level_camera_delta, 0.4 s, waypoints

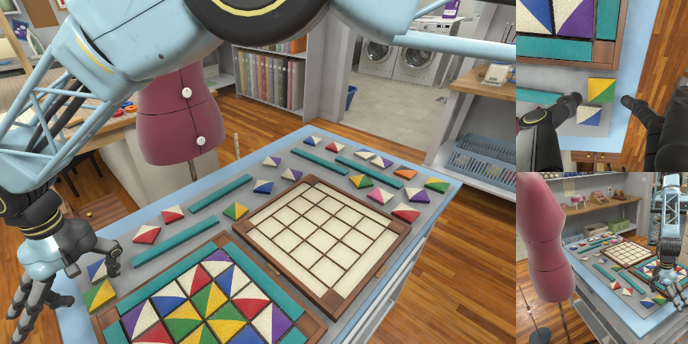R -386 501 314, 0 100 0, -72 0 -69, 69, tips 0 -47 176, 30 123 159, 0 44 178, -30 124 158. Base. Camera 563, -3 58 81, 100 5 0

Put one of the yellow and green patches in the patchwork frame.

R502533498500500500501t500500500i500503497m500500500r500501499 B500500500
